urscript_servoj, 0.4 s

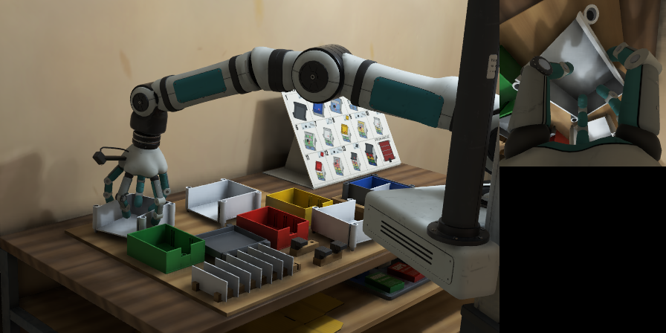R joints -38 73 37 0 62 91, 671 483 863, 11 8 -99, 61 -79 0, 52, tips 0 -37 146, 61 -17 147, 19 27 147, -19 26 147, -61 -17 147. Torso joints 685. Base. Camera -932 890 1447, 89 -37 -28, -37 -93 5
servoj([-0.6696, 1.2731, 0.6515, -0.0057, 1.0777, 1.5838])
rq_move(171)
set_thumb([0.000, -0.037, 0.146])
set_index([0.061, -0.017, 0.147])
set_middle([0.019, 0.027, 0.147])
set_ring([-0.019, 0.026, 0.147])
set_little([-0.061, -0.017, 0.147])
set_torso([0.685])
set_base([0.000, 0.000, 0.0000])

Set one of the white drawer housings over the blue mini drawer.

servoj([-0.6628, 1.1497, 0.6995, -0.0007, 1.1504, 1.5484])
rq_move(170)
set_index([0.044, -0.015, 0.146])
set_middle([0.020, 0.027, 0.146])
set_ring([-0.019, 0.027, 0.147])
set_little([-0.043, -0.015, 0.146])
